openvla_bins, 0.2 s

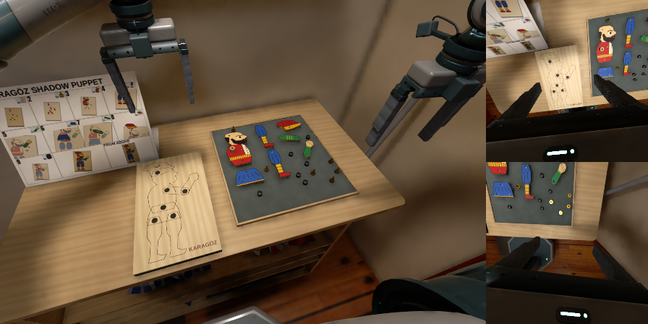R 354 -57 506, -5 65 75, 98 -10 15, 128. L -194 -145 535, 0 66 75, 96 -21 18, 128. Base. Head -16 49. Camera 602, 0 -66 -75

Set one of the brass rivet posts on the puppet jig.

134 134 130 126 129 138 255 128 128 128 128 128 128 255 128 128 128 128 128
